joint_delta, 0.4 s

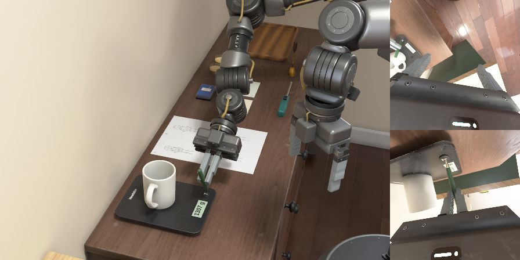R joints 75 33 -114 86 6 -16 87, 692 -115 90, 68 56 -48, -64 77 -1, 8. L joints 117 11 -122 74 -72 33 151, 613 162 291, 0 0 -100, 0 100 0, 110. Torso joints 767. Camera 1216 792 945, -40 -73 -56, -88 47 2

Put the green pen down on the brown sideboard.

R602455501547237476649492 L499499499498500501499500
